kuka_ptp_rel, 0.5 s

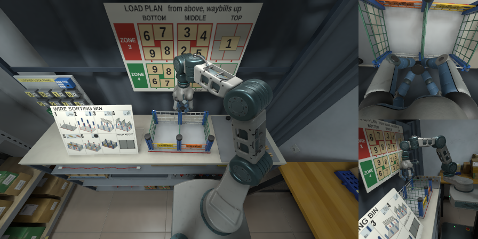R joints 38 -78 20 77 8 81 -15, 522 156 1065, 3 0 -100, 67 74 2, 28, tips 0 -23 157, 23 0 157, 0 23 157, -24 0 157. Torso joints 583. Base. Camera 18 165 1551, 65 1 -76, 2 -100 0

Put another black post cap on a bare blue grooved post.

PTP_REL {A1 -25.54, A2 17.80, A3 9.05, A4 -13.99, A5 12.89, A6 4.95, A7 -5.20}
GRIP(12.9)
